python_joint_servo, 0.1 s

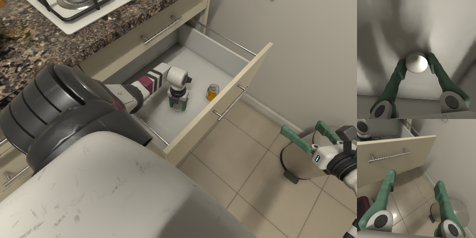R joints 12 17 107 -123 69 -38, 472 -87 315, 56 66 -50, 76 -64 0, 90. L joints 20 27 48 -152 73 10, 415 340 30, -2 0 -100, 39 -92 0, 47. Torso joints 606. Camera 96 43 757, 33 30 -90, 68 -74 0
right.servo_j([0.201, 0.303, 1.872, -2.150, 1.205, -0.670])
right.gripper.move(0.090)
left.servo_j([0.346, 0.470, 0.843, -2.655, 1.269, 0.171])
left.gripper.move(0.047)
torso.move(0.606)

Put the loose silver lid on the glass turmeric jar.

left.servo_j([0.380, 0.485, 0.927, -2.658, 1.403, 0.433])
left.gripper.move(0.035)
